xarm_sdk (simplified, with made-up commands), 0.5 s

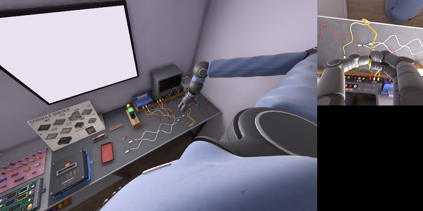R 467 -476 239, 9 0 -100, -4 100 0, 2, tips 0 -13 159, 15 10 161, -15 13 161. Base. Head -29 52. Camera 122 -46 927, 54 -29 -79, -48 -88 0
arm.set_servo_cartesian([466.6, -475.9, 238.5, -179.8, 5.4, -177.8])
arm.set_gripper_position(11)
arm.move_thumb(0.0, -13.0, 158.8)
arm.move_index(15.2, 10.0, 160.8)
arm.move_middle(-15.2, 13.0, 161.1)
base.move(0.0, 0.0, 0.0)
head.move(-28.6, 51.6)

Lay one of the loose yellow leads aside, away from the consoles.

arm.set_servo_cartesian([446.9, -393.2, 170.4, -180.1, 5.5, -148.2])
arm.set_gripper_position(0)
arm.move_thumb(0.0, 4.8, 146.5)
arm.move_index(15.2, -4.5, 151.2)
arm.move_middle(-15.2, -3.7, 151.2)
base.move(0.1, 0.1, 0.1)
head.move(-28.7, 51.6)
